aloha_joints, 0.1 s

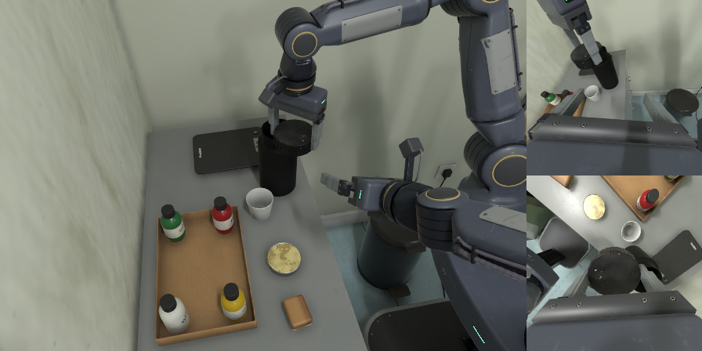R joints 18 17 17 82 -25 82 -45, 463 -326 251, 0 1 -100, 74 -67 -1, 86. L joints -17 33 31 112 49 6 71, 378 -191 239, 20 -84 -51, -95 -4 -31, 110. Torso joints 494. Camera 616 251 771, -10 -67 -73, -98 17 -3
[-0.294, 0.574, 0.535, 1.957, 0.859, 0.113, 1.235, 1.00, 0.308, 0.293, 0.300, 1.437, -0.433, 1.432, -0.788, 0.78, 0.494]

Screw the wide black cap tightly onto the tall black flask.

[-0.116, 0.872, 0.867, 1.965, 0.764, -0.280, 1.255, 1.00, 0.380, 0.320, 0.298, 1.371, -0.443, 1.438, -1.041, 0.69, 0.495]
